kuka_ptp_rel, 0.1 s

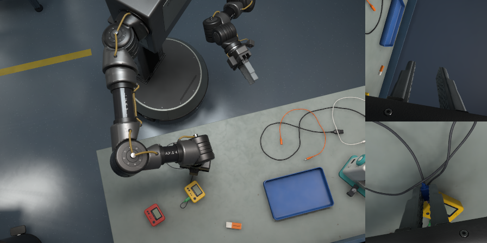R joints 98 57 -118 107 -73 -13 -153, 473 -461 58, 8 -18 -98, 93 38 1, 11. L joints 32 7 -83 123 67 -45 -94, 491 -68 208, 87 -49 -5, 9 7 99, 32. Torso joints 744. Camera 495 -575 1436, -12 18 -98, 86 52 0

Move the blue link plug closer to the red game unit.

R: PTP_REL {A1 1.36, A2 -3.09, A3 -1.68, A4 -0.52, A5 0.87, A6 1.40, A7 1.99}
R: GRIP(0.2)
L: PTP_REL {A1 0.00, A2 -0.04, A3 0.01, A4 0.00, A5 0.02, A6 -0.02, A7 -0.06}
